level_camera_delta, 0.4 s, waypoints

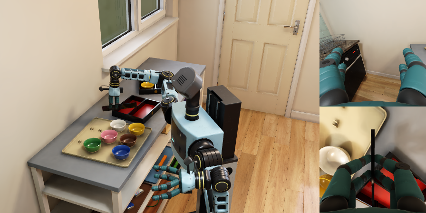R -282 999 1789, -11 99 -3, -21 1 98, 0, tips 19 -8 130, 19 9 131, -19 8 131, -19 -8 130. L -9 797 883, -100 7 2, 3 14 99, 112, tips 19 66 131, 19 -66 131, -19 -66 131, -19 66 131. Base. Camera 1928, 0 49 87, 100 0 0

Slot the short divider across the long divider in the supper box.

R574502600500557497499t500512495i500482491m500482491r500517491 L500500500500500500500 B500500500
